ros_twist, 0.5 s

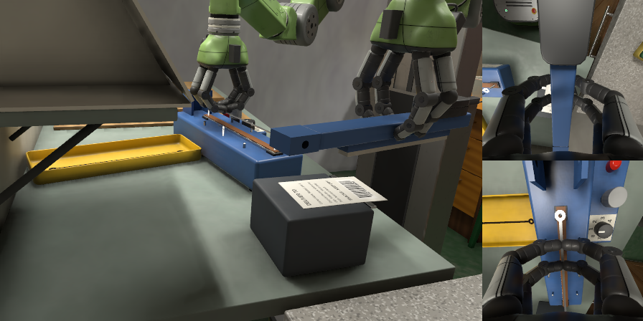R 524 19 88, 0 1 -100, -100 2 0, 0, tips 18 -7 130, 18 6 130, -18 7 130, -18 -7 130. L 483 396 160, 0 0 -100, 1 100 0, 29, tips 18 22 146, 18 -23 146, -18 -23 146, -18 22 146. Base. Camera 926 731 292, -50 -79 -35, -85 52 5

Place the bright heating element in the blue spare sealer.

right_twist: {linear: {x: 0.000, y: 0.000, z: -0.036}, angular: {x: 0.00, y: 0.00, z: 0.00}}
right_gripper: {position: 0.000}
right_thumb: {thumb_x: 0.000, thumb_y: 0.000, thumb_z: 0.000}
right_index: {index_x: 0.000, index_y: 0.000, index_z: 0.000}
right_middle: {middle_x: 0.000, middle_y: 0.003, middle_z: 0.001}
right_ring: {ring_x: 0.000, ring_y: -0.002, ring_z: 0.001}
left_twist: {linear: {x: 0.000, y: 0.000, z: 0.000}, angular: {x: 0.00, y: 0.00, z: 0.00}}
left_gripper: {position: 0.014}
left_thumb: {thumb_x: 0.000, thumb_y: 0.000, thumb_z: 0.000}
left_index: {index_x: 0.000, index_y: 0.000, index_z: 0.000}
left_middle: {middle_x: 0.000, middle_y: 0.000, middle_z: 0.000}
left_ring: {ring_x: 0.000, ring_y: 0.000, ring_z: 0.000}
cmd_vel: {linear: {x: 0.000, y: 0.000}, angular: {z: 0.000}}
